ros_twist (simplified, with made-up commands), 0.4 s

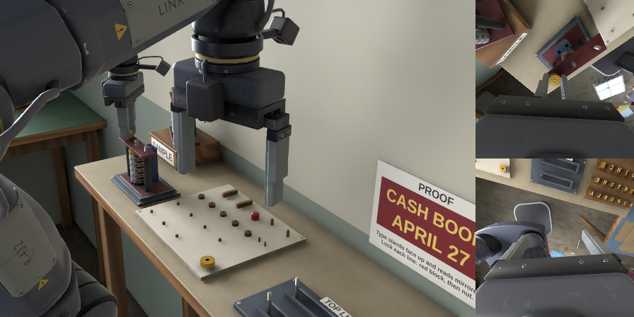R 231 -306 300, 0 0 -100, 0 -100 0, 110. L 572 254 114, 0 0 -100, -89 -45 0, 23. Camera -198 -657 567, 72 56 -41, 62 -79 0

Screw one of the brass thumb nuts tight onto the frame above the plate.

right_twist: {linear: {x: 0.000, y: 0.000, z: 0.000}, angular: {x: 0.00, y: 0.00, z: 0.00}}
right_gripper: {position: 0.110}
left_twist: {linear: {x: -0.001, y: 0.000, z: -0.001}, angular: {x: 0.00, y: 0.00, z: -2.05}}
left_gripper: {position: 0.000}
